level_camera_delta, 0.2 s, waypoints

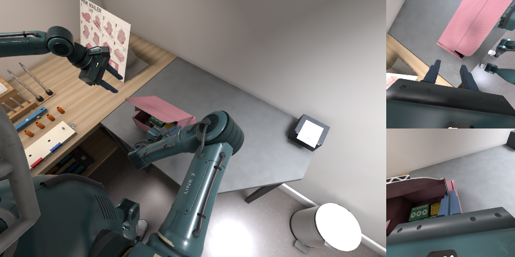R -63 643 373, 51 41 75, 82 4 -58, 2. L -286 514 491, 38 92 13, -19 21 -96, 48. Base. Camera 1594, 0 87 50, 100 0 0

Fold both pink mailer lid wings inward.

R501501500499500501499 L539491481503515519504 B500500500
